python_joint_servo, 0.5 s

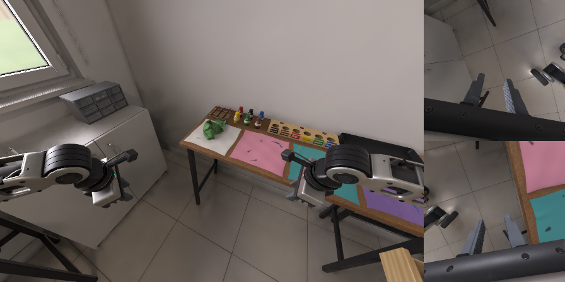R joints 48 72 -66 134 57 -80 3, 351 -258 913, 26 0 -96, 83 -51 22, 36. L joints 62 75 -80 135 59 -75 3, 347 267 917, 26 0 -97, -83 -50 -22, 36. Torso joints 449. Base. Head 0 42. Camera 123 0 1329, 74 0 -67, 0 -100 0
right.servo_j([0.840, 1.250, -1.148, 2.345, 0.990, -1.393, 0.046])
right.gripper.move(0.036)
left.servo_j([1.082, 1.315, -1.401, 2.354, 1.038, -1.313, 0.051])
left.gripper.move(0.036)
torso.move(0.449)
base.move(0.000, 0.000, 0.000)
head.move(-0.001, 0.732)

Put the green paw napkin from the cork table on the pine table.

right.servo_j([0.838, 1.256, -1.148, 2.348, 0.990, -1.388, 0.045])
left.servo_j([1.083, 1.313, -1.401, 2.353, 1.038, -1.315, 0.051])
base.move(-0.009, 0.000, 0.051)
head.move(-0.003, 0.732)
